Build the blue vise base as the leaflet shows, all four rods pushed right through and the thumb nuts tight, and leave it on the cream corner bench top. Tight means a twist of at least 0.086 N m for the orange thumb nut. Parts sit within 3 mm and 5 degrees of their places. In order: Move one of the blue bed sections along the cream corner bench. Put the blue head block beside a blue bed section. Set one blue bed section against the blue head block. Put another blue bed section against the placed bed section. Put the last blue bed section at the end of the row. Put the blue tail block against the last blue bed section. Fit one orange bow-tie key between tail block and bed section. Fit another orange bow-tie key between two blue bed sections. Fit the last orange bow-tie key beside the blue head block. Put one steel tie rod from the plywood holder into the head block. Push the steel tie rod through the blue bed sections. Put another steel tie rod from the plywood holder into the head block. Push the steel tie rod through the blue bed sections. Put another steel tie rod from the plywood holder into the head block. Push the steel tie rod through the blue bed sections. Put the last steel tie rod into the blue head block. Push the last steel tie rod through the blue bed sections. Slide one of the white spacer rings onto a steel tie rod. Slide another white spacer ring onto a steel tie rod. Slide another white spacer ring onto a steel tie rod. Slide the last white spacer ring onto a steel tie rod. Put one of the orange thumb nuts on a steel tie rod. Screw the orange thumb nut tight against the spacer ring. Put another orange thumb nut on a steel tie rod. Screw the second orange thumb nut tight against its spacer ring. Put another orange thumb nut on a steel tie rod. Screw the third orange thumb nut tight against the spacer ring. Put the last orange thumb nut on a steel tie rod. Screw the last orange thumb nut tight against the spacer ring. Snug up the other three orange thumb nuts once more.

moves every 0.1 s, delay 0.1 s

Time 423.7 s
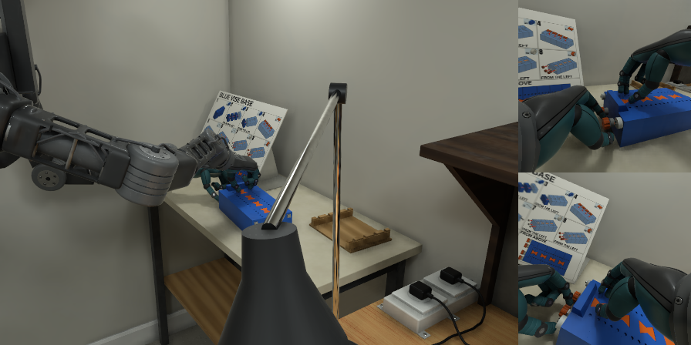C520 R487632574505594532585479549020t515529624i524564625m506564625r490540566e446579457 L473643583545575451414521454015t515472624i514428626m506457574r490460566e340625589

L514507508i500503499
L506518504i500501500
Rt496484502 L491520496t499496499
L481516490t497493498i499495501
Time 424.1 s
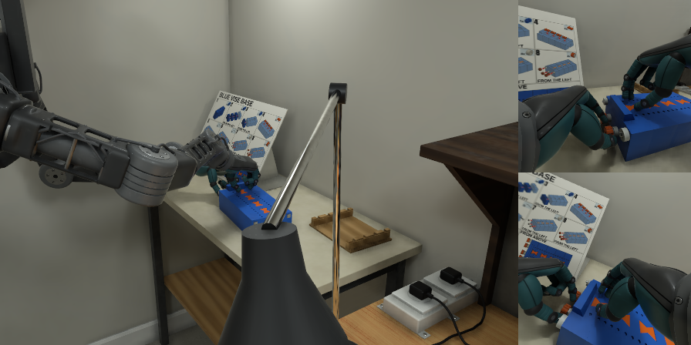C520 R487632574505594532585479549019t515530623i524564625m506564625r490540566e446579457 L478644585545574450414521454016t517478625i516438624m506457574r490460566e345624591

R496516496t496484503 L483497490i499495501
L490484495t499500500i499500500
L504483502i501507499e508497507
Rt496484502 L514491507i501510499e517495511
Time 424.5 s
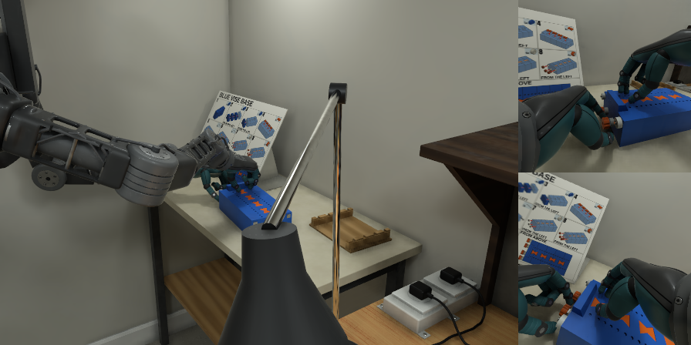C520 R487632574505594532585479549019t515531624i524564625m506564625r490540566e446579457 L474642583544575451414521454014t515473624i514431626m506457574r490460566e342625590

Rt496484502 L514507508i500503499
Rt496484502 L506518503
L491519496i500499500
L480515490t498494499
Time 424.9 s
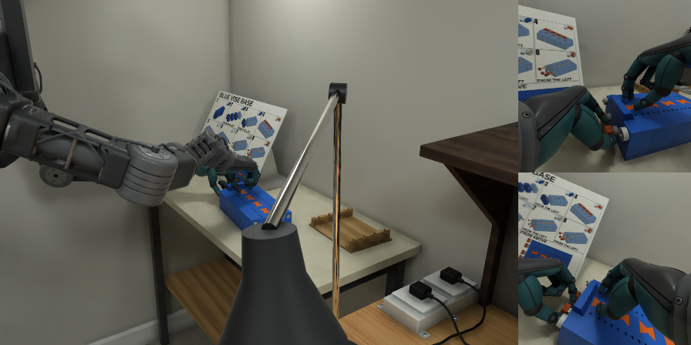C520 R487632574505594532585479549019t515531624i524564625m506564625r490540566e446579457 L477646585544575451414521454014t516475625i515436624m506457574r490460566e344624592

L482497490t499497500i499496501
L490486494t499500500i500501500
L501489500t500501500i501507499
Rt496484502 L507498503i502510499
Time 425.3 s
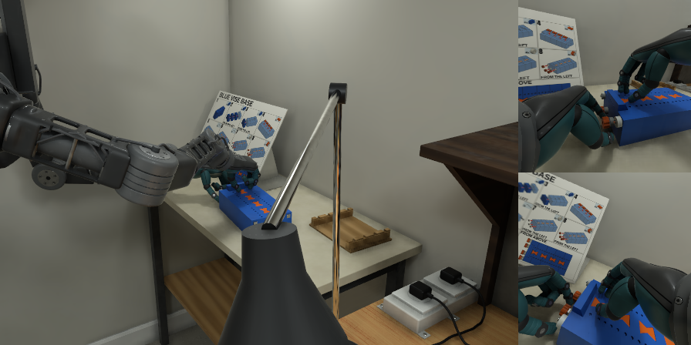C520 R487632574505594532585479549019t515530624i524564625m506564625r490540566e446579457 L473643583545575451414521454016t515472624i514427626m506457574r490460566e340625591

L505505503i501507499
L501503501i501505499
Li500501500
Li499499500
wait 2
L500502500497502507500i500499500
